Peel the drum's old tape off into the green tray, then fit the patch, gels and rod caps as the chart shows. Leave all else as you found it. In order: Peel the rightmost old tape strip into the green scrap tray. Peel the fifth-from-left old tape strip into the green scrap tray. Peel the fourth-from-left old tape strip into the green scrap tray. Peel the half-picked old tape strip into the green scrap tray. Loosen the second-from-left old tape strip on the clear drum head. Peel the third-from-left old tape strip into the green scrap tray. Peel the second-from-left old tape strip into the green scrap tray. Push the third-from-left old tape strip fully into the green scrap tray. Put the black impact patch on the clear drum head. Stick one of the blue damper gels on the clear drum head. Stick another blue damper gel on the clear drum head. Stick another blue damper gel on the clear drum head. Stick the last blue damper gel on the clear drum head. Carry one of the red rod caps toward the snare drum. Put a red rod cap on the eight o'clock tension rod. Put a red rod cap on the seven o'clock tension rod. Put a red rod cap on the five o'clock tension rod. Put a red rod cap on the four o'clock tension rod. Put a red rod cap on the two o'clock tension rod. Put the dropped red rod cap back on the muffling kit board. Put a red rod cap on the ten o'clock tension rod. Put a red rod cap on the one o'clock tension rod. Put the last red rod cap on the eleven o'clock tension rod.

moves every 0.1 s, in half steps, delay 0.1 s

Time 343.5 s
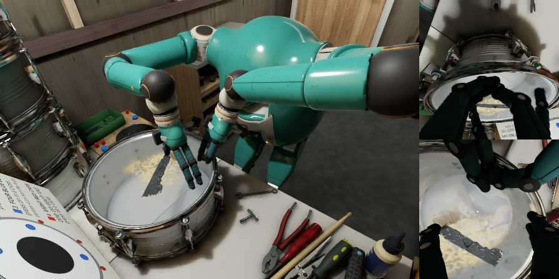C540 R475620362507599489558487420126t500409637i512574647m488574647e424573427 L491622373458591494502494400000t500496639i512509638m488500645e561544322

R521526469 Lt500503503i500491507m500501499
R523526469
Rt500553516 Lt500499501i500494505m500504498
Lt500496500i500496505m500506497
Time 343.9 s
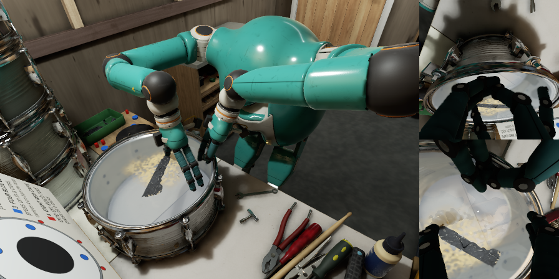C540 R476620361506599489558487420126t500407636i512574647m488574647e425573425 L491622373458591494502494400000t500496639i512509638m488501645e561544322

Lt500495499i500497504m500507496
hold
R518524474
R521526471
R523526469 Lt500506505i500489508m500497501
R523524469t500555517 Lt500509507i500486510m500495503
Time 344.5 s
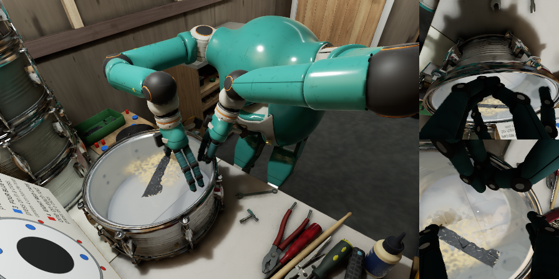C540 R476620360506599489558487420126t500407635i512574647m488574647e426573425 L491622373458591494502494400000t500496639i512510637m488501644e561544322

hold
Rt500557518
hold
R520522474
R520514476
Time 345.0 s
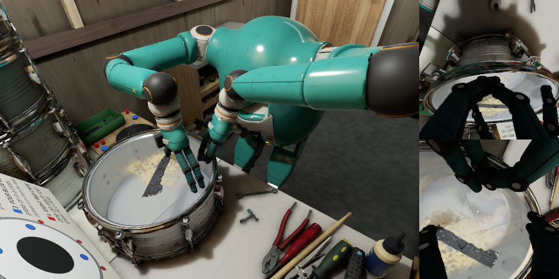C540 R476621360507599489558487420126t500405634i512574647m488574647e426573424 L491622373458591494502494400000t500496639i512510638m488499646e561544322

R518506476
R518498476
R513496480
R507494481
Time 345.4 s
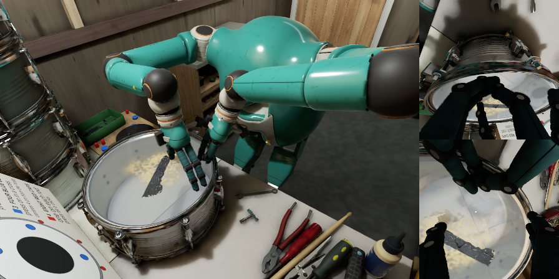C540 R478617358509599486558483420125t500432648i512574647m488574647e426573424 L491622373458591494501495400000t500496639i512509638m488499646e561544322

R500498492t500520502
R498490494t500503501
R499482496t500483499
R499480496t500470495 L505534495
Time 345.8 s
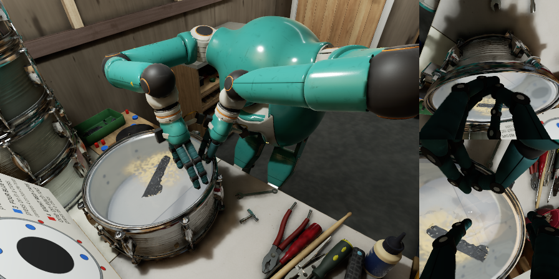C540 R479614357512598482558478421103t500454652i512574647m488574647e425572425 L491622372458591495501495400000t500495640i512509638m488499646e561544322

R497482497t500472494
R497490497t500481495
Rt500491497
hold
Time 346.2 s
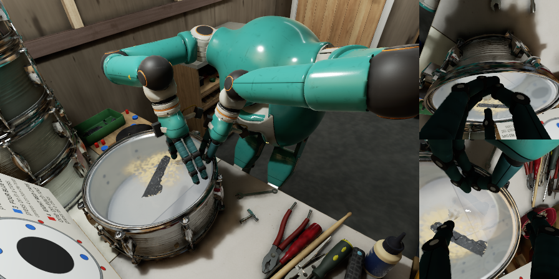C540 R479611357513597481557477421126t500427647i512574647m488574647e425571425 L491622372458591495501495400000t500495640i512509638m488499646e561544322

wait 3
R498504499
hold
R497504497
hold
hold
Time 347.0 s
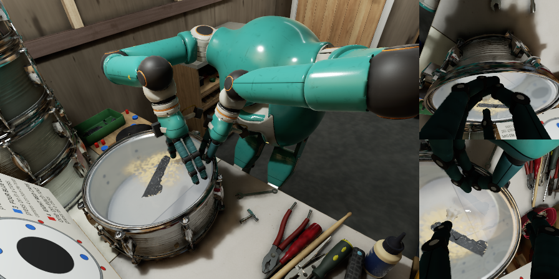C540 R479611357513597481557477421126t500425646i512574647m488574647e425571425 L491622372458591495501495400000t500495640i512509638m488499646e561544322

R494504502502504499500t500504500i500496500m500496500
R489504507502510501500t500512500i500488500m500488500
R481504515504518501500
R477504521507524502500t500509499i500490499m500490499
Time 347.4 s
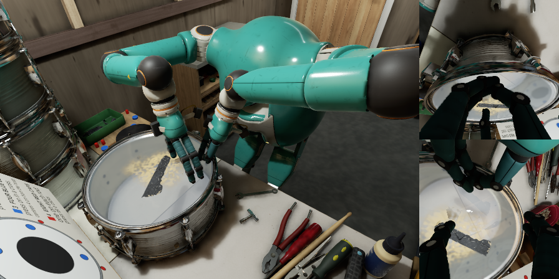C540 R477612358511598482553479418116t500433646i512566647m488566647e425571426 L491622372458591495501495400000t500495640i512509638m488499646e561544322

R473504524507528502500t500507499i500490499m500490499
R472504526507530504500t500506500i500489500m500489500
R470504527509530504500t500506500i500495500m500495500
R472502526509530502500t500506500i500496500m500496500e486486525
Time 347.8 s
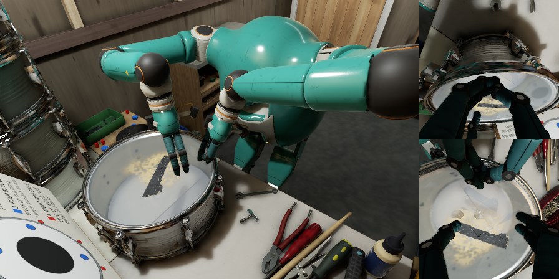C540 R472612365505599485534484408095t500442646i512553647m488553647e422569430 L491622372458591495501495400000t500495640i512509638m488499646e561544322

R470504527509530502500t500499500i500497500m500497500
R470504527507530502500t500509501i500488500m500488500
R471504524508530500500t500503500i500499500m500499500
R475504521508526500500t500507500i500496500m500496500
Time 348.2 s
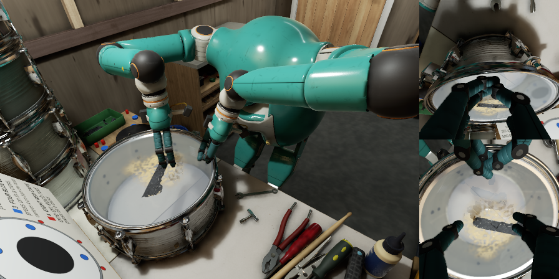C540 R465612371501599489512489401082t500448646i512546647m488546647e419567436 L491622372458591495501495400000t500495640i512509638m488499646e561544322

R480504516506520500500t500499499i500505500m500505500
R486504510504512501500
R493502504502506499500
hold
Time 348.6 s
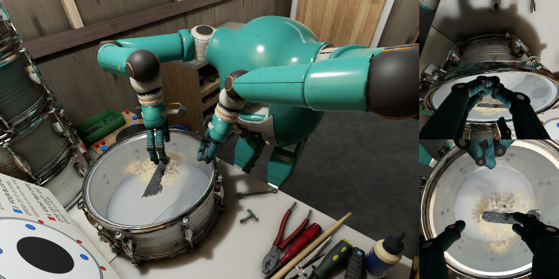C540 R462613375500600493499493400084t500449646i512550647m488550647e418567439 L491622372458591495501495400000t500495640i512509638m488499646e561544322

hold
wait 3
R499500496
hold
hold
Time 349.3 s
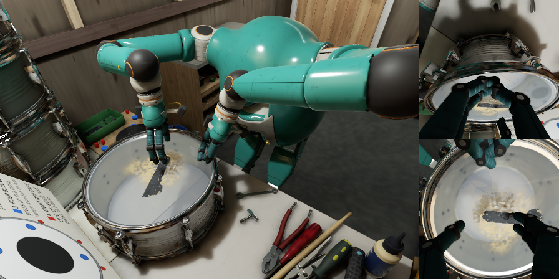C540 R462612375500600493499493400085t500448645i512550647m488550647e417567439 L491622372458591495501495400000t500495640i512509638m488499646e561544322

hold
R498508499500506500500t500511500i500492500m500492500
R498514501500510500500t500514500i500488500m500488500
R497522503500516500500i500488500m500488500
R497524503500520500500i500488500m500488500
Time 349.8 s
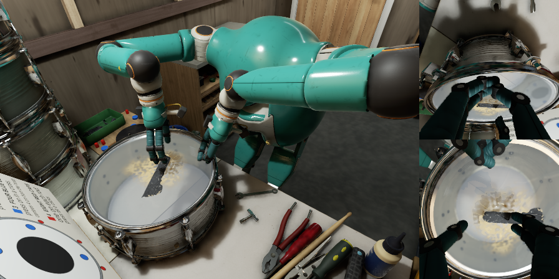C540 R462614376500600493495493400071t500456646i512544647m488545647e417567439 L491622372458591495501495400000t500495640i512509638m488499646e561544322

R497522503502518499500t500505500i500488500m500488500
R497516503502512499500t500511500i500488500m500488500
R498510501500506500500t500512500i500488500m500488500
Rt500512500i500488500m500488500
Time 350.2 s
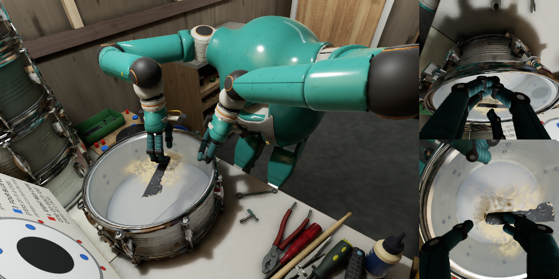C540 R462618377499600493482493402048t500465646i512530647m488530647e417569440 L491622372458591495501495400000t500495640i512509638m488499646e561544322

Rt500511500i500495500m500495500
Rt500505500i500495500m500494500
Rt500501500i500499500m500499500
Rt500506498i500493498m500493498
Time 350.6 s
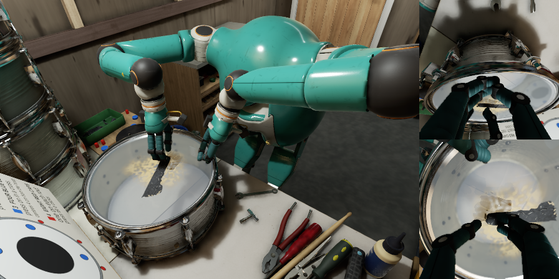C540 R462618377499600493482493402025t500479646i512521647m488521647e417569441 L491622372458591495501495400000t500495640i512509638m488499646e561544322

Rt500501500i500499500m500499500
Rt500507498i500495499m500495499
Rt500499501i500501501m500501501
hold
hold
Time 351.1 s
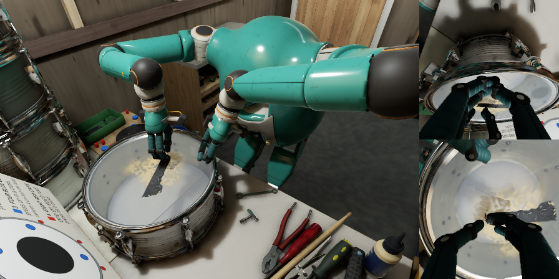C540 R462618377499600493482493402020t500481646i512518647m488518647e417569441 L491622372458591495501495400000t500495640i512509638m488499646e561544322

Ri500501500m500501500
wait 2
R497508497
R497514497
R499516498
R499516498
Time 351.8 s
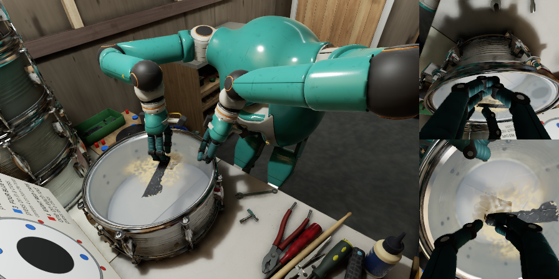C540 R461620377499600493482493402020t500481646i512518647m488518647e417570441 L491622372458591495501495400000t500495640i512509638m488499646e561544322

hold
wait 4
Rt500498501
Rt500502501i500496500m500496500
Rt500503501i500495500m500495500
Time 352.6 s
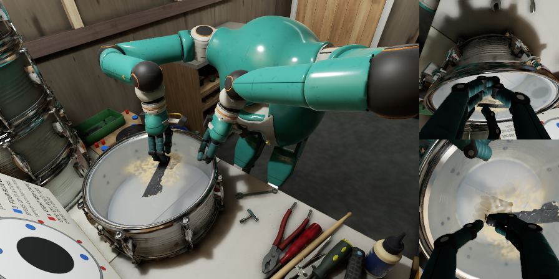C540 R461620377499600493482493402019t500482645i512518647m488518647e417570441 L491622372458591495501495400000t500495640i512509638m488499646e561544322

Ri500495500m500495500
Rt500504500i500495500m500495500
Rt500504500i500495500m500495500
Rt500504500i500495500m500495500
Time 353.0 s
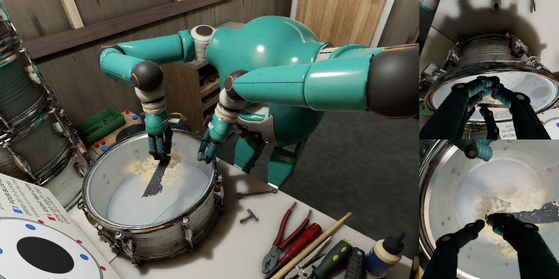C540 R462620377499600493482493402012t500484645i512513647m488513647e417570441 L491622372458591495501495400000t500495640i512509638m488499646e561544322

Rt500504501i500495500m500495500
Rt500503501i500495500m500495500
Rt500503501i500495500m500494500
Rt500504501i500494500m500494500
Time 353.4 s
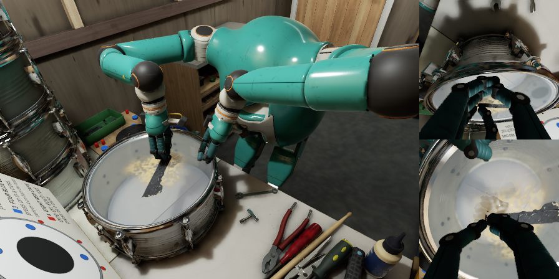C540 R462620377499600493482493402001t500489645i512507647m488507647e417570441 L491622372458591495501495400000t500495640i512509638m488499646e561544322

Rt500504501i500494500m500495500
Rt500504500
Rt500505500
Rt500506500
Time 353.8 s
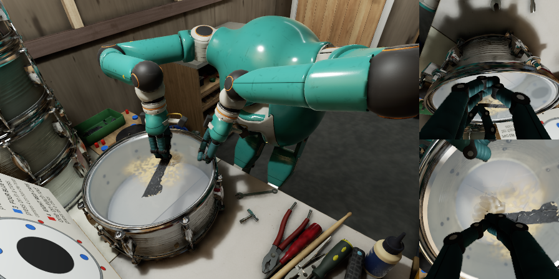C540 R462620377499600493482493402000t500493646i512502648m488503648e417570441 L491622372458591495501495400000t500495640i512509638m488499646e561544322

Rt500502500i500498499m500497499
R498514499t500511494i500490495m500489495
Rt500521486i500481489m500480489
Rt500528480i500476485m500475485
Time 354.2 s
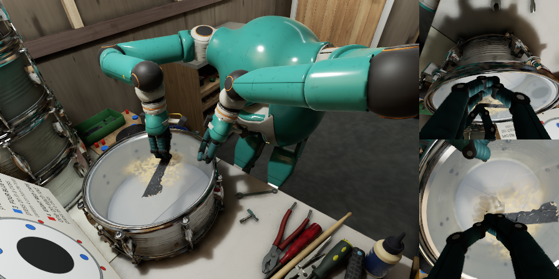C540 R461620377499600492482492402000t500497645i512500647m488502647e417570441 L491622372458591495501495400000t500495640i512509638m488499646e561544322

Rt500526482
Ri500479487
R498512501t500521485m500481488
R498512501
hold
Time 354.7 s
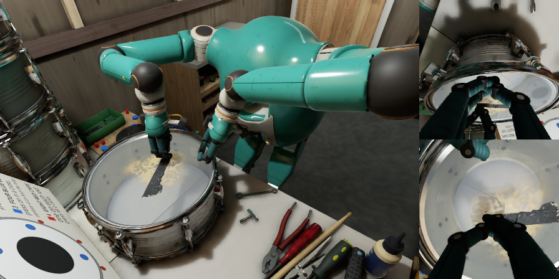C540 R461620376499600492482492402000t500502642i512497644m488495644e417571441 L491622372458591495501495400000t500495640i512509638m488499646e561544322

R499512502
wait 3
R499502498
hold
R499498496i500482489m500484490
R499494496
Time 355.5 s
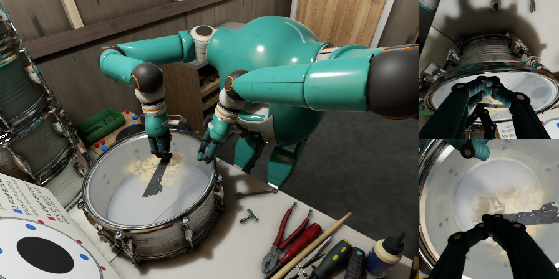C540 R461620376499600493482493402000t500503642i512496644m488494643e417571440 L491622372458591495501495400000t500495640i512509638m488499646e561544322

R498490494
R498490492
R498490492
R498492494
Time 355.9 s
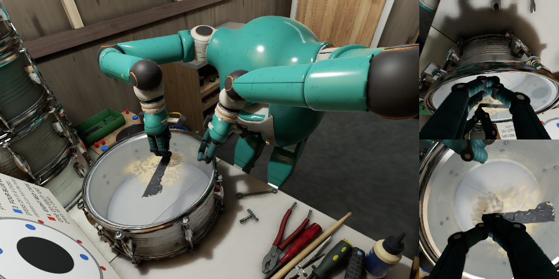C540 R461618376499600493482493402000t500503642i512496644m488494643e417570440 L491622372458591495501495400000t500495640i512509638m488499646e561544322

R499496496
hold
hold
R495496491
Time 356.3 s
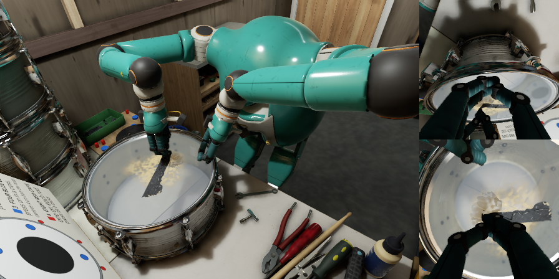C540 R462617375499600493482493402000t500503641i512496644m488494643e417569439 L491622372458591495501495400000t500495640i512509638m488499646e561544322

R494490485
R495488483
R495488483
R495488483
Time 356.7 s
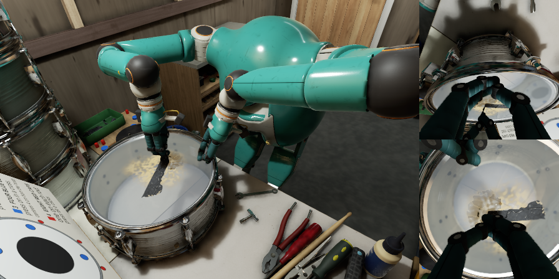C540 R461615373499600493482493402000t500503641i512496644m488494643e418568438 L491622372458591495501495400000t500495640i512509638m488499646e561544322

R495488481
R495488481
R495488481
R495484481498500501500
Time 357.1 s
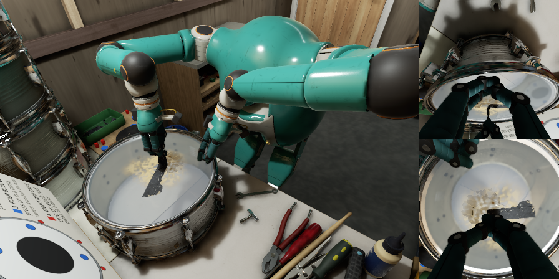C540 R460612369499600493482493402000t500503641i512495644m488494643e419567436 L491622372458591495501495400000t500495640i512509638m488499646e561544322

R494482479
R494482477496500501500
R494482477t500519487
R494482479496502499500
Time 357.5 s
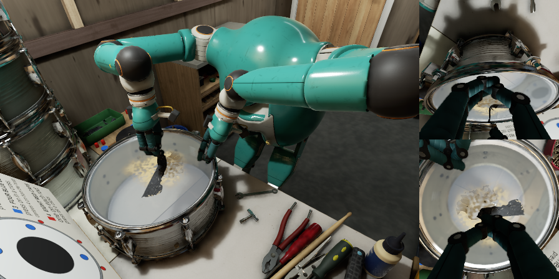C540 R459607365498600491482491402000t500503641i512495644m488494643e421565433 L491622372458591495501495400000t500495640i512509638m488499646e561544322

R494482479
R494482479498500501500t500491504i500509503m500510503
R495484481t500491504
R496492487498500501500
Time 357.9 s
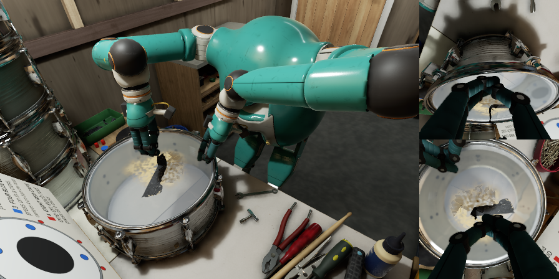C540 R458603361498599489481489402000t500502642i512497644m488497644e422563431 L491622372458591495501495400000t500495640i512509638m488499646e561544322

hold
Rt500492503i500506502
Rt500491503i500507502m500507502
hold
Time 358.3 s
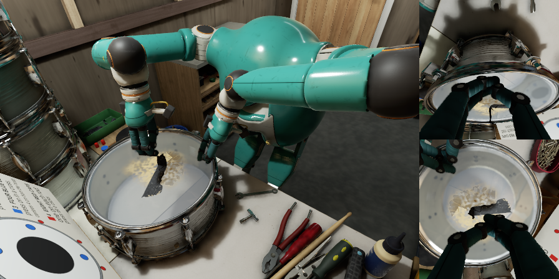C540 R458602360498599488481488403000t500502642i512499644m488498644e423562431 L491622372458591495501495400000t500495640i512509638m488499646e561544322

Rt500492503m500507503
Ri500506503m500506503
Rt500493503
Rt500492503m500507503
Ri500507503
Rt500492502
Rm500508503
Rt500492502
R499504502502500499500t500490503i500510504m500510504
R501508512506500498500t500482504i500518505m500519505
R504514522512500499500t500472504i500524504m500524505
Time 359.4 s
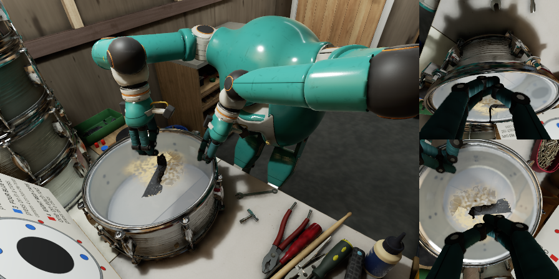C540 R458602361498599488481488402000t500501640i512498644m488497643e422562431 L491622372458591495501495400000t500495640i512509638m488499646e561544322

R505518526514500498500t500468504i500530505m500531505
R504520524512500497500t500478503i500522502m500523503
R501522520510500497500t500492501i500511500m500511500
R501526512508500498500t500499501
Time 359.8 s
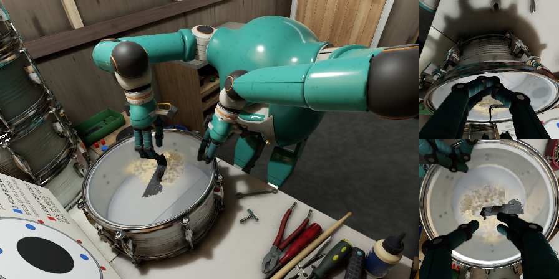C540 R459605366499600497481497402035t500472644i512524648m488524648e422564432 L491622372458591495501495400000t500495640i512509638m488499646e561544322

R501530504i500500499m500500499
R499532498t500502500
R499532498t500502500i500499499m500499499e497510503
R498530499i500499500m500499500e499506502
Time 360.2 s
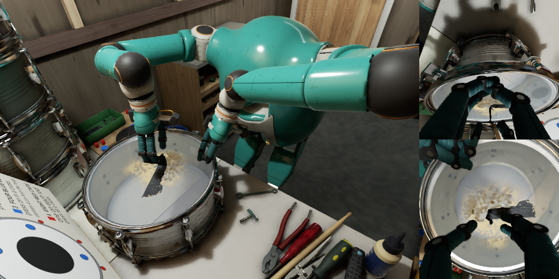C540 R460611369500600500481500402039t500471645i512527647m488527647e421567432 L491622372458591495501495400000t500495640i512509638m488499646e561544322

R498528499t500501501i500499500m500499500
R498522499t500501501i500499500
R499514498
Rt500501500i500499499m500499499
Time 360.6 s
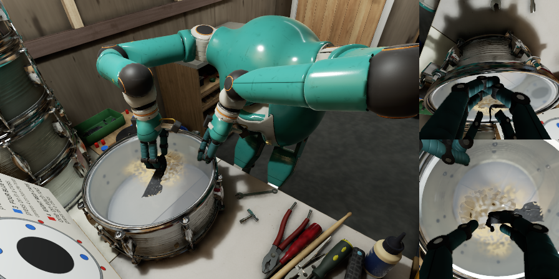C540 R460617369500600500481500402037t500473645i512526647m488526647e421569433 L491622372458591495501495400000t500495640i512509638m488499646e561544322

Rt500501500
R498502499m500499500
Rt500505500i500495500m500496500
Ri500496500
Rt500505500i500496500m500495500
